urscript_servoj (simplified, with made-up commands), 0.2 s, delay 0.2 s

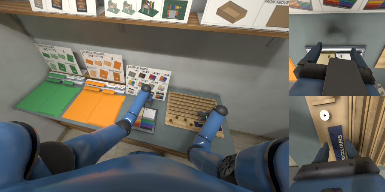R joints 37 10 96 0 -106 60, 411 -465 55, 0 0 -100, 99 -13 0, 52. L joints -23 28 71 -1 -94 1, 578 13 62, 8 -1 -100, -36 -93 -2, 94. Torso joints 756. Base. Camera 103 4 833, 58 3 -81, 6 -100 0
right: servoj([0.6447, 0.1721, 1.6682, -0.0027, -1.8418, 1.0541])
right: rq_move(113)
left: servoj([-0.3947, 0.4816, 1.2325, -0.0205, -1.6393, 0.0202])
left: rq_move(0)
set_torso([0.756])
set_base([0.000, 0.000, 0.0000])

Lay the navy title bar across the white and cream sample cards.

right: servoj([0.6434, 0.1689, 1.6400, -0.0028, -1.8087, 1.0544])
